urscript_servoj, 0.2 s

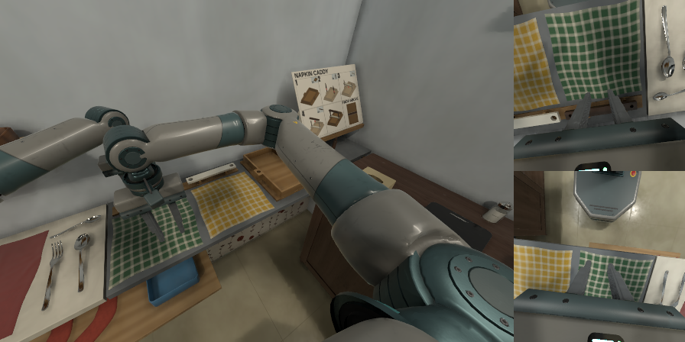R joints 91 17 -83 112 94 -96 97, 493 1 99, -1 0 -100, 3 100 0, 40. L joints 90 14 -85 73 89 -95 57, 700 44 83, -1 0 -100, 2 100 0, 40. Torso joints 605. Base. Camera 130 -45 532, 67 -41 -62, -53 -85 0
servoj([1.5928, 0.2990, -1.4555, 1.9605, 1.6395, -1.6783, 1.6922]) # right
rq_move(175) # right
servoj([1.5766, 0.2472, -1.4775, 1.2693, 1.5522, -1.6634, 0.9987]) # left
rq_move(175) # left
set_torso([0.605])
set_base([0.000, 0.000, 0.0000])

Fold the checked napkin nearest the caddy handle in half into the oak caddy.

servoj([1.5502, 0.1818, -1.4938, 1.8589, 1.5676, -1.6435, 1.7013]) # right
servoj([1.5349, 0.2506, -1.4924, 1.2433, 1.5100, -1.6228, 0.9669]) # left
set_base([0.000, 0.000, -0.0002])
